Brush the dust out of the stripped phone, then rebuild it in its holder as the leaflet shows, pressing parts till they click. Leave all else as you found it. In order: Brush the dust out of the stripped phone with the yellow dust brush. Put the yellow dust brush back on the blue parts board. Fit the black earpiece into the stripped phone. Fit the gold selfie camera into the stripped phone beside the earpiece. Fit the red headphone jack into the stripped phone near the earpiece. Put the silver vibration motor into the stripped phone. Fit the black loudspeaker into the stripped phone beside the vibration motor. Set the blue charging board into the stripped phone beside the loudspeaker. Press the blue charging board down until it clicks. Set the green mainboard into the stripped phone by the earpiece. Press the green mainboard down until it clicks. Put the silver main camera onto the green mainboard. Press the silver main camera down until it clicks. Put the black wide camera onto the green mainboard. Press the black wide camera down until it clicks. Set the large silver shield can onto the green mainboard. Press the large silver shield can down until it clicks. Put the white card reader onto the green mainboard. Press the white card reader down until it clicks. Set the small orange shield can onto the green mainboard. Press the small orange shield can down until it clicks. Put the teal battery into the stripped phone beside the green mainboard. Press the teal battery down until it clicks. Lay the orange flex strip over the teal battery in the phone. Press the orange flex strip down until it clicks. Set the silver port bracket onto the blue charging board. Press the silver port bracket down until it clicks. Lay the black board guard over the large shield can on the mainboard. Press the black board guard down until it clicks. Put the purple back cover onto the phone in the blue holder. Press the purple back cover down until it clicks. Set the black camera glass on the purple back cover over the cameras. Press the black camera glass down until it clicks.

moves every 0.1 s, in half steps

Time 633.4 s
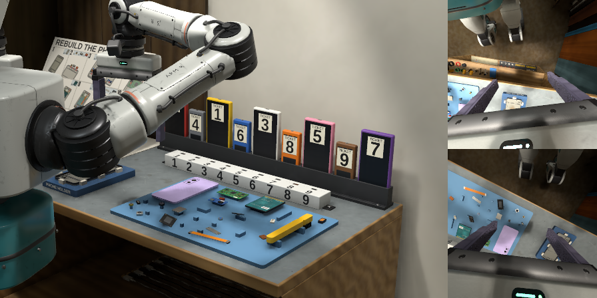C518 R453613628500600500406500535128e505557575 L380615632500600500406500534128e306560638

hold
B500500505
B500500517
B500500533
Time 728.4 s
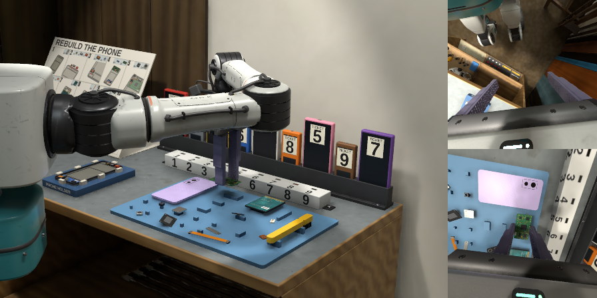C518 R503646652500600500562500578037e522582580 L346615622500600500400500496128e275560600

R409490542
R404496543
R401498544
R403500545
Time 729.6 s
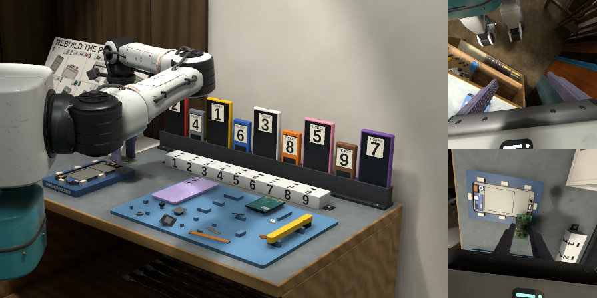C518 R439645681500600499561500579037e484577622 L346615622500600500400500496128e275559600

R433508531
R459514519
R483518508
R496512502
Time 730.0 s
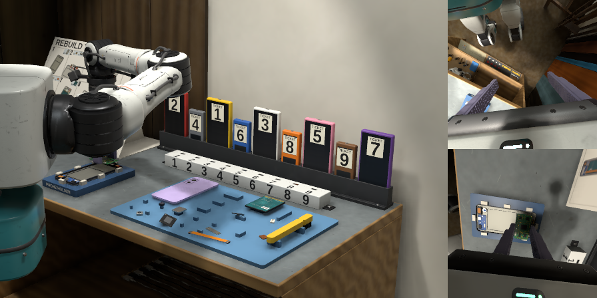C518 R429647686500600500561500579037e474579626 L346615622500600500400500496128e275560600

hold
hold
R500500500
R500502500
R500508500
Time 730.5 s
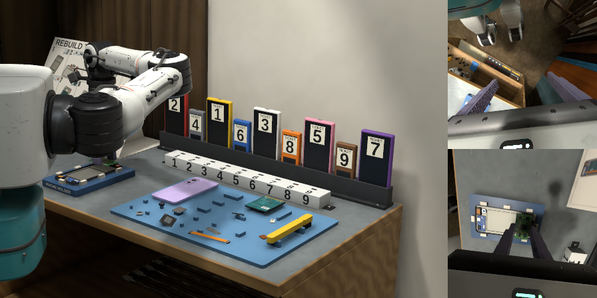C518 R428648686500600500561500579037e474579626 L346615622500600500400500496128e275560600

R500514500
R501514498
R501510498
R500504500
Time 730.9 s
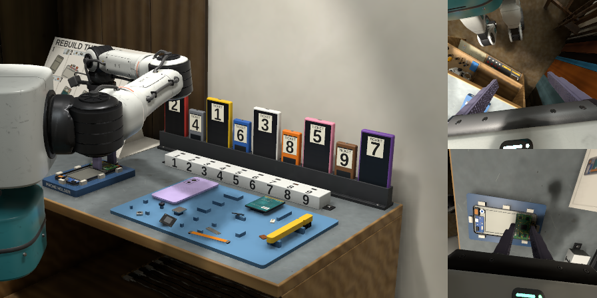C518 R429651686500600500561500579037e475580626 L346615622500600500400500496128e275560600

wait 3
R500500500500500500504
hold
R500492500
R500478500
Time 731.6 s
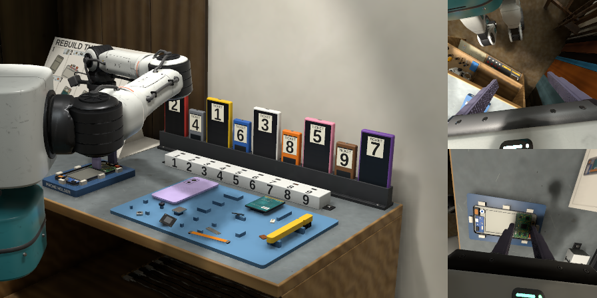C518 R429650686500600500561500579041e475580626 L346615622500600500400500496128e275560600

R500474500
R500486500
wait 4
R500500500500500500460
R500500500500500500460
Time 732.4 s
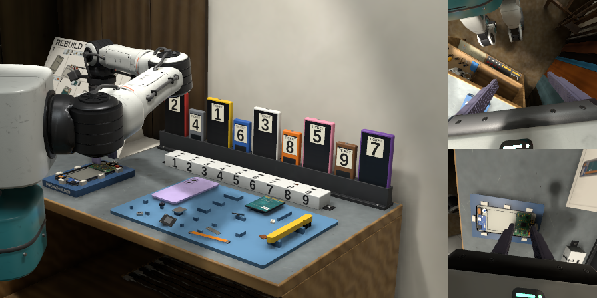C518 R429647686500600500561500579041e474579626 L346615622500600500400500496128e275560600

R500500500500500500460
hold
R500500500500500500462
hold
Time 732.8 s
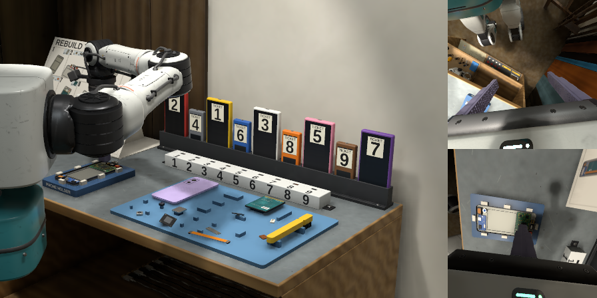C518 R429647686500600500561500579000e474579626 L346615622500600500400500496128e275560600

hold
hold
R500504500
R497510501
R496516502
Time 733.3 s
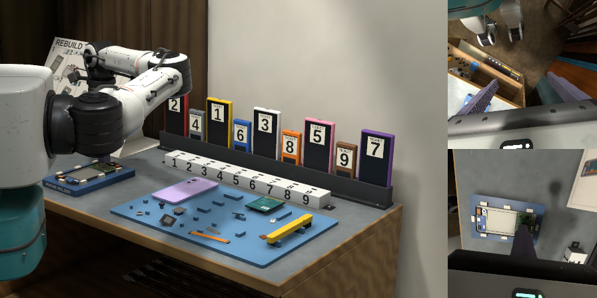C518 R428648686500600500561500579000e474579626 L346615622500600500400500496128e275560600

R495518504
R498516503
R499512502
R500512500
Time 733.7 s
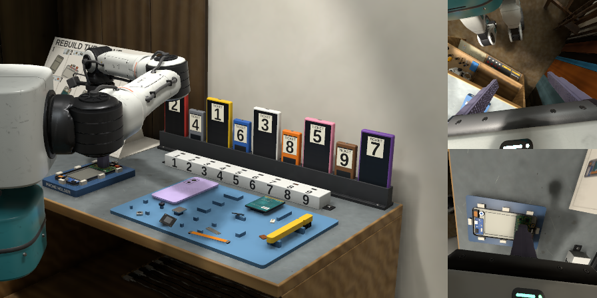C518 R428651687500600500561500579000e473581627 L346615622500600500400500496128e275560600

R500514500
R500520500
R500528500
R503530499
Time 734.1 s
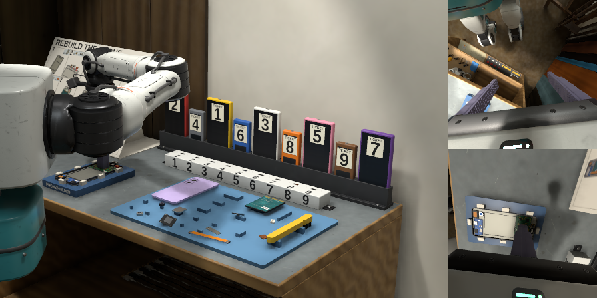C518 R428652687500600501561499579000e473581627 L346615621500600501400500496128e275560600

hold
R501522498
R501508498
R501502498
hold
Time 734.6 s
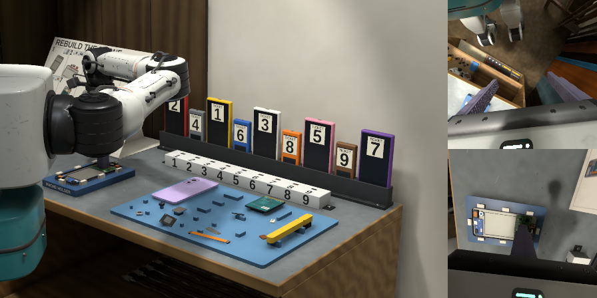C518 R428652687500600500561500579000e473581627 L346616622500600500400500496128e275560600

hold
R503482495500498500520
R509462487500494500500
R522462457500486500500
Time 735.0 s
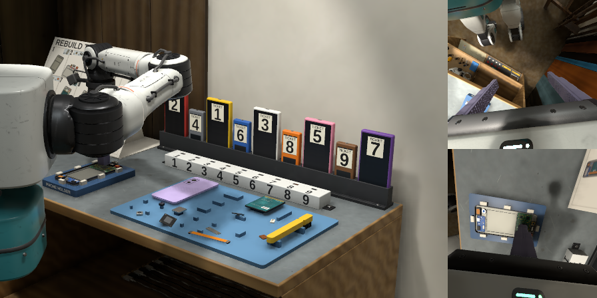C518 R429648685500600500560500580008e475579626 L346615622500600500400500496128e275560600

R536476426500476500500
R546488409499468502500
R550494404497466501500
R548500403498466499500e576496444
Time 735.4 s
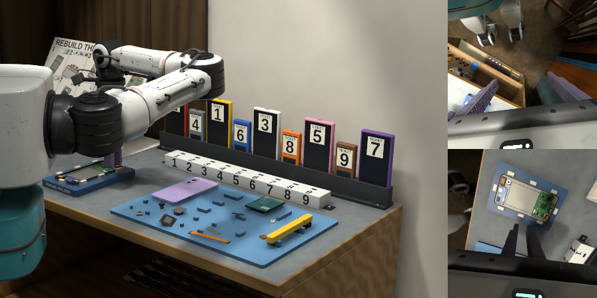C518 R438644667500600501541499591020e494578616 L346615622500600500400500496128e275560600

R548500403498466499500e573496438
R549500401497466501500
R549502401496466500500
R551502402496466500500
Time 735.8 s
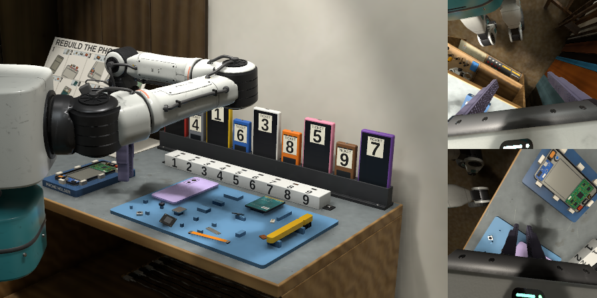C518 R447644648500600501519499598020e510578601 L346615622500600500400500496128e275560600

R549500405498466499500
R544500412498470499500
R537500424497474501500
R526504448497482501500
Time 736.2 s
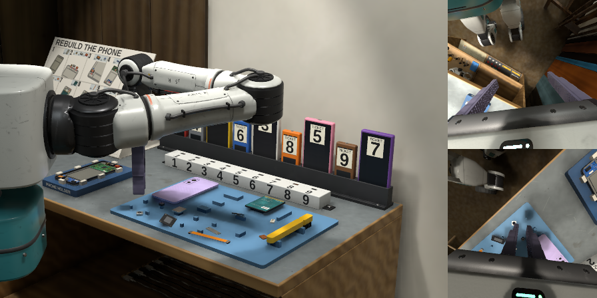C518 R458644626500600501493499600020e520581583 L346615622500600500400500496128e275560600

R515508469498490499500
R507508485498494499500
hold
hold
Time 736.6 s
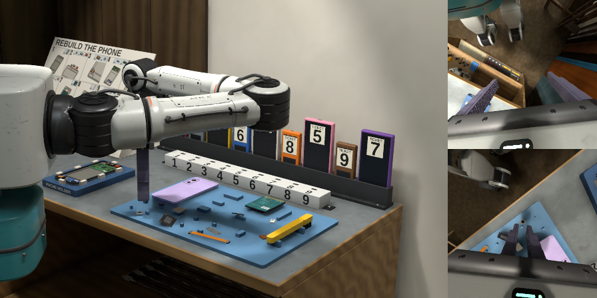C518 R460646622500600501487499599020e522582579 L346615622500600500400500496128e275560600

hold
R491520499498502499500
R484538499500504500500
R488538500500502500500
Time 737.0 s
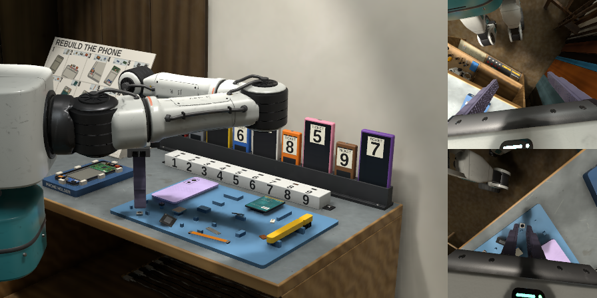C518 R458650622500600500489500599020e521583581 L346615622500600500400500496128e275560600

R497528498
R500520500
R500512500
R500506500
